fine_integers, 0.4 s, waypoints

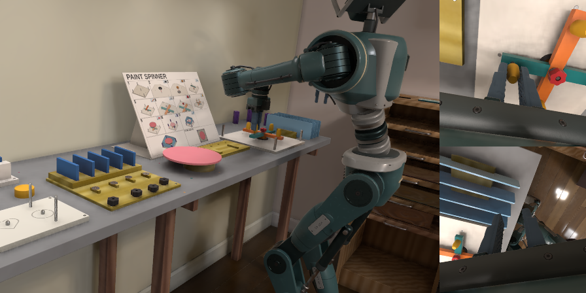R 285 -379 179, 0 0 -100, -87 -50 0, 29. L 409 -24 71, 0 0 -100, 0 -100 0, 18. Base. Camera -350 1370 389, 53 -81 -25, -81 -57 10
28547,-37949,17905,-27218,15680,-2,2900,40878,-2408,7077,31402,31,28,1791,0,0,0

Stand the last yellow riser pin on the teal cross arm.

28544,-37953,17907,-27218,15682,-3,2900,41002,-2313,6083,31018,22,-72,891,0,11,1
